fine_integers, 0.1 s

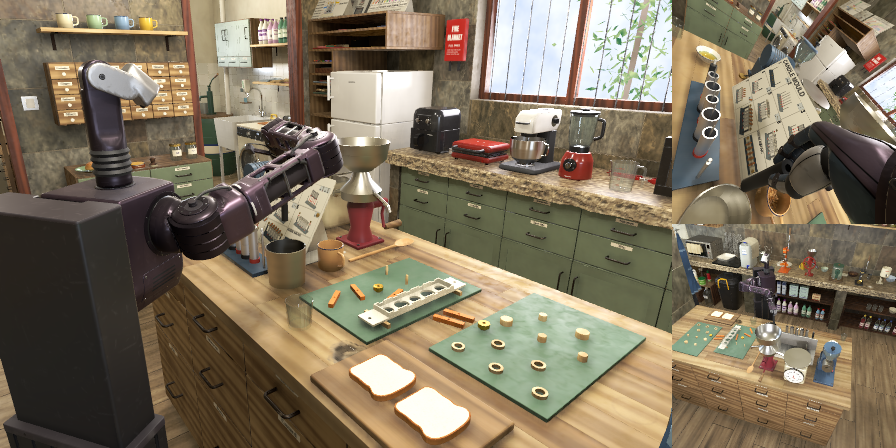R 611 -77 1180, 0 -1 -100, 98 18 0, 11, tips 13 28 105, 20 51 105, 5 53 106, -8 35 47, -18 35 43. Base. Camera -611 -648 1537, 90 30 -33, 32 -95 -1
61076,-7745,117989,20100,24106,-96,1132,1311,2778,10493,1980,5078,10494,492,5261,10552,-847,3539,4712,-1815,3479,4292,0,0,0

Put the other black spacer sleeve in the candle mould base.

60624,-1724,118281,19802,24374,-40,0,1409,4323,9981,1882,4515,10297,462,4292,10163,-847,3523,4705,-1785,3480,4293,-1,-1,2
